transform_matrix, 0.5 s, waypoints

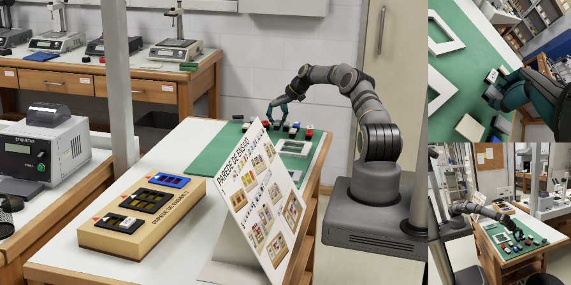R 444 -464 62, 0 -1 -100, 100 1 0, 19, tips 13 23 104, 17 54 105, 3 55 105. Base. Camera 23 1499 793, 30 -88 -38, -95 -32 0
matrix: -0.014 1.000 -0.002 0.444 1.000 0.014 -0.009 -0.464 -0.008 -0.002 -1.000 0.062; gripper: 0.019; thumb: 0.013 0.023 0.104; index: 0.017 0.054 0.105; middle: 0.003 0.055 0.105
base: 0.000 0.000 0.000

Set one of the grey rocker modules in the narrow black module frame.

matrix: -0.015 1.000 -0.002 0.444 1.000 0.015 -0.007 -0.464 -0.007 -0.002 -1.000 0.085; gripper: 0.004; thumb: 0.014 0.033 0.102; index: 0.017 0.047 0.103; middle: 0.003 0.052 0.104
